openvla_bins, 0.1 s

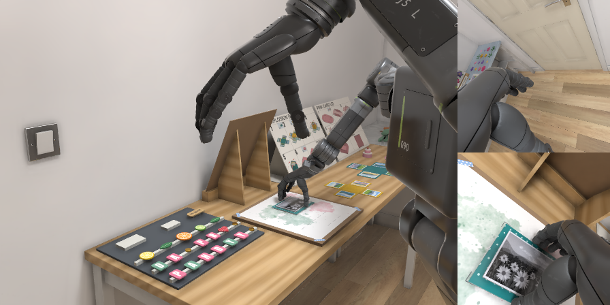R 231 171 1536, 0 96 27, -80 -17 58, 87, tips 15 -4 124, 20 97 125, 5 98 125, -12 98 121, -27 95 107. L 32 -28 529, 0 96 27, 100 -1 4, 96, tips 15 12 123, 21 -106 124, 4 -106 125, -13 -107 122, -28 -104 102. Base. Camera 609, 0 -96 -27

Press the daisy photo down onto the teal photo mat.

128 127 128 128 128 128 231 128 128 128 128 128 128 128 128 128 128 128 128 128 128 128 128 128 128 128 128 128 255 128 128 128 128 128 128 128 128 128 128 128 128 128 128 128 128 128 128
